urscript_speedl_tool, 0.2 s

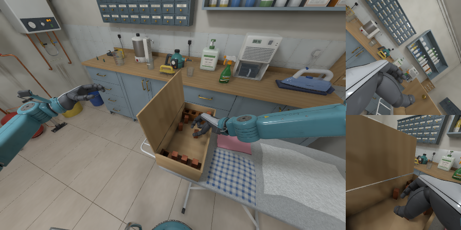R 98 416 343, -55 83 4, -11 -12 99, 14, tips 15 26 124, 16 68 125, 6 44 74. L -309 250 402, 98 -13 -13, -13 0 -99, 47, tips 15 -16 124, 21 -78 126, 4 -78 125. Base. Head 6 43. Camera 1397, 0 68 73, 100 0 0

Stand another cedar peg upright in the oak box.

speedl(in_tool([-0.032, 0.030, -0.016, 0.01, -0.42, 0.48]), a=5) # right
rq_move(217) # right
set_thumb([0.000, 0.000, 0.000]) # right
set_index([0.000, 0.000, 0.000]) # right
set_middle([0.000, 0.000, 0.000]) # right
speedl(in_tool([0.000, 0.000, 0.000, 0.00, 0.00, 0.00]), a=5) # left
rq_move(131) # left
set_thumb([0.000, 0.000, 0.000]) # left
set_index([0.000, 0.000, 0.000]) # left
set_middle([0.000, 0.000, 0.000]) # left
set_base([0.000, 0.000, 0.00])
set_head([0.00, 0.00])
